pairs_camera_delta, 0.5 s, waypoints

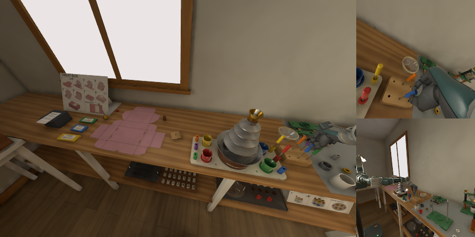R 629 126 556, 0 75 66, 45 -59 67, 3, tips 15 32 124, 16 55 126, 6 45 64, -10 42 56, -22 41 51. Base. Camera 607, 0 -75 -66

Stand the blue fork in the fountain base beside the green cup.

position x=-46 y=-23 z=-52 rotation rx=-0.1 ry=+0.0 rz=+0.0 grip=-3 thumb thumb_x=+1 thumb_y=+11 thumb_z=-3 index index_x=+2 index_y=-12 index_z=-4 middle middle_x=+0 middle_y=+0 middle_z=+0 ring ring_x=+0 ring_y=+0 ring_z=+0 little little_x=+0 little_y=+0 little_z=+0 | base forward=+0 left=+0 turn_left=+0.0
